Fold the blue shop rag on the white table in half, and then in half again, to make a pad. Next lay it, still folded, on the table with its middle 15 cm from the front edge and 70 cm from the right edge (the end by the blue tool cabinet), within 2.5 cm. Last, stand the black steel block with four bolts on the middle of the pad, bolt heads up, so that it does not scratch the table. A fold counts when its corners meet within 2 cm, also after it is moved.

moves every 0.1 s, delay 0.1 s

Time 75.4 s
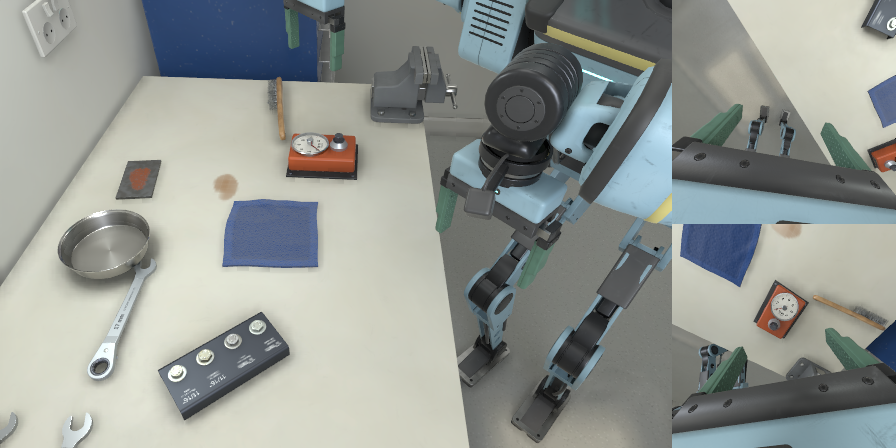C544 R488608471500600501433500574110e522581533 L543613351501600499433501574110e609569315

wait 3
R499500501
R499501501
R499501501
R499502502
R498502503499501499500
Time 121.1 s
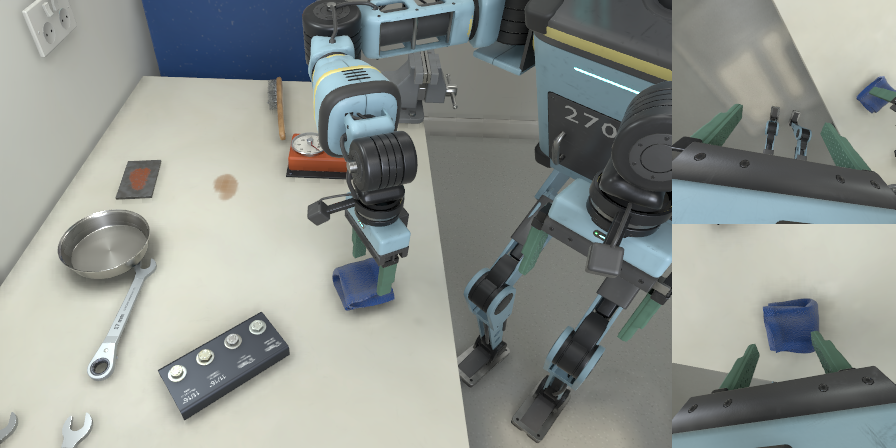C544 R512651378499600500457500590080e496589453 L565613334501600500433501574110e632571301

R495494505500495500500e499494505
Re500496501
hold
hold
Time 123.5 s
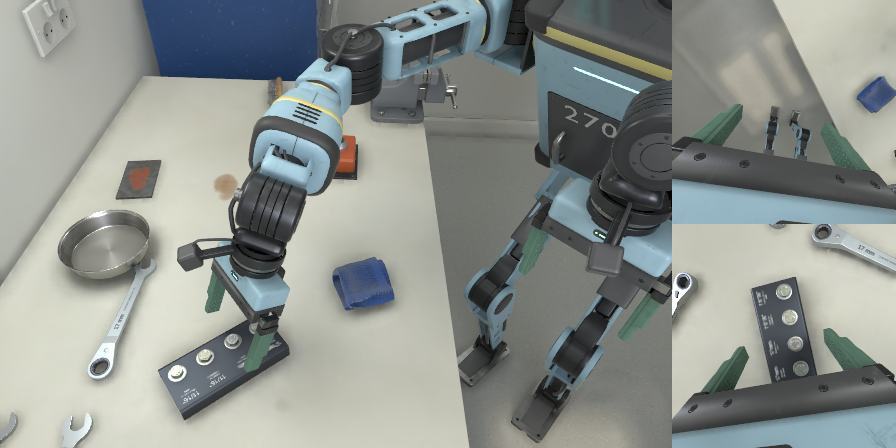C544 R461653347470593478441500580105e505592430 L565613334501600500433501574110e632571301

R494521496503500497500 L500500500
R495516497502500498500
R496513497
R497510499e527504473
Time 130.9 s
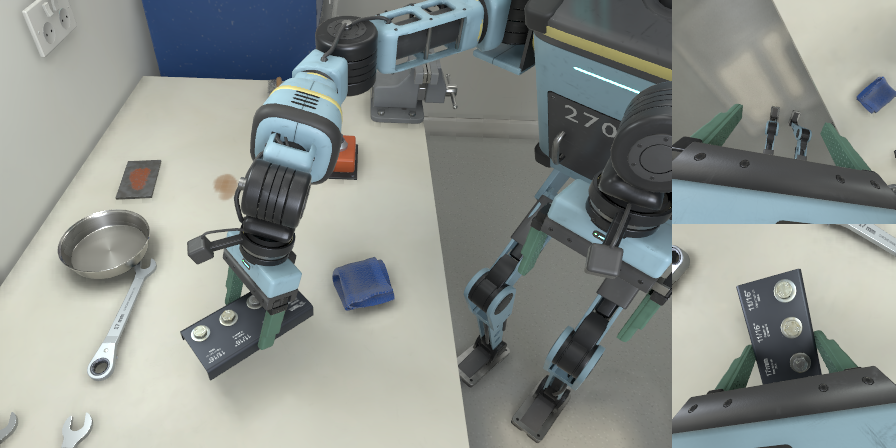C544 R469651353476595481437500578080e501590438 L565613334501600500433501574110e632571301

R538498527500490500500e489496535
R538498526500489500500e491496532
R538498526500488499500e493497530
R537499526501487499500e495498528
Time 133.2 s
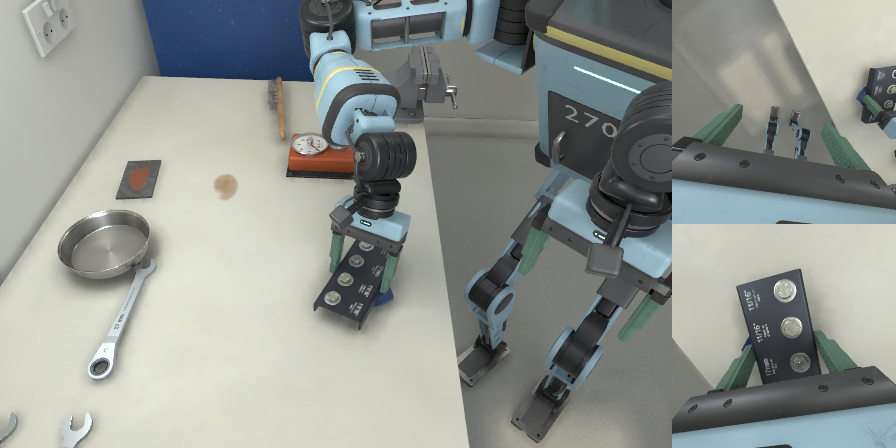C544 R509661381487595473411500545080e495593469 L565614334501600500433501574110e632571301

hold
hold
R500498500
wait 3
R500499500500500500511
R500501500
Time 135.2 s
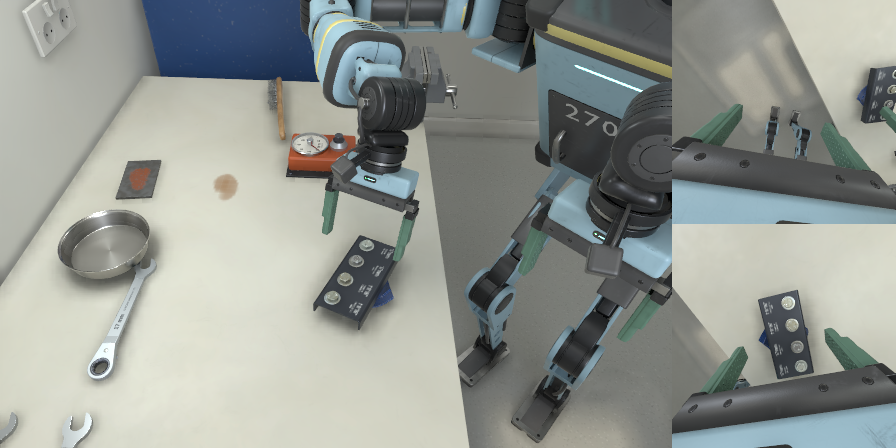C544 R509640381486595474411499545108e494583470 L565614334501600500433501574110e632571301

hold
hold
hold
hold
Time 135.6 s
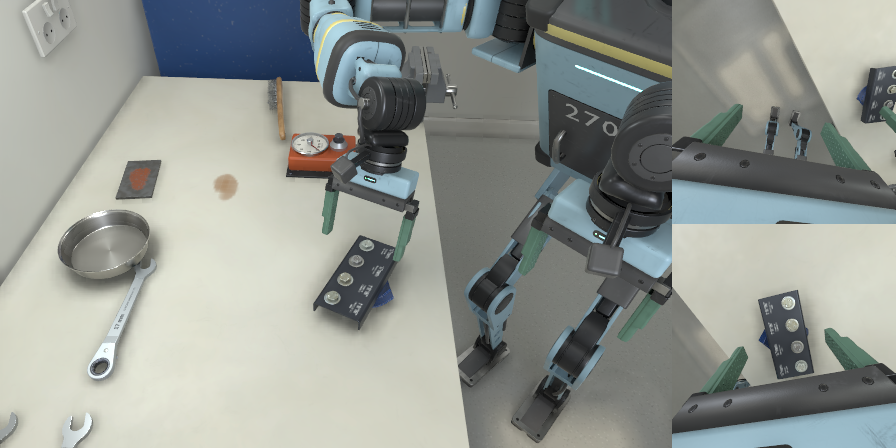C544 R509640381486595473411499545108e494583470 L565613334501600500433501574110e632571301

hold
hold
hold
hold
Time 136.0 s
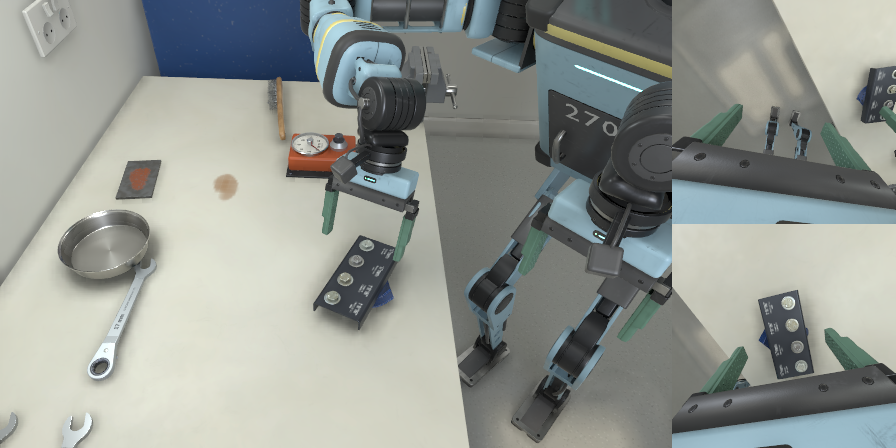C544 R509640381486595473411499545108e494583470 L565613334501600500433501574110e632571301

done
